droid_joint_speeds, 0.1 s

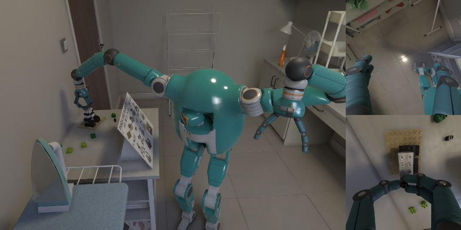R joints 31 119 -96 60 -5 59 -5, 116 -802 881, 1 1 -100, -24 97 1, 6, tips 0 -14 129, 12 9 131, -12 10 131. L joints 85 114 -28 117 -62 101 -52, 359 379 1152, 22 0 -97, 0 -100 0, 126, tips 0 75 145, 12 -74 147, -12 -74 147. Torso joints 431. Base. Camera 1090 358 1618, -77 -40 -49, -45 89 -1

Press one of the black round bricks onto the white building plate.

[-0.04, -0.51, 0.06, -0.93, -0.09, 0.88, 0.08, 1.00, 0.000, 0.000, 0.000, 0.000, 0.000, 0.000, 0.000, 0.000, 0.000, 0.01, -0.04, 0.02, 0.00, -0.01, 0.03, 0.04, 0.00, 0.000, 0.000, 0.000, 0.000, 0.000, 0.000, 0.000, 0.000, 0.000, 0.000, 0.000, 0.000, 0.00]
